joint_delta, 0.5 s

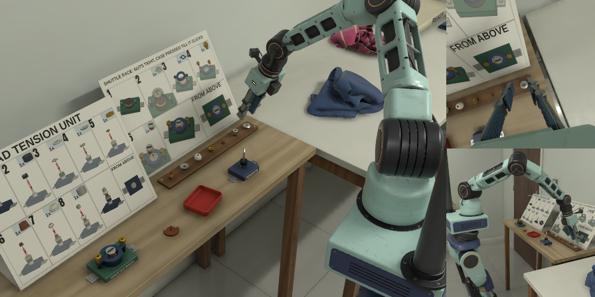R joints 64 61 43 87 126 -28 12, 594 -349 81, 40 -7 -91, -20 -98 -2, 35. Torso joints 429. Base. Camera -171 921 1035, 45 -67 -60, -83 -56 0

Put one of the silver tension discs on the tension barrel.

R486521479484485520511500 B500500500
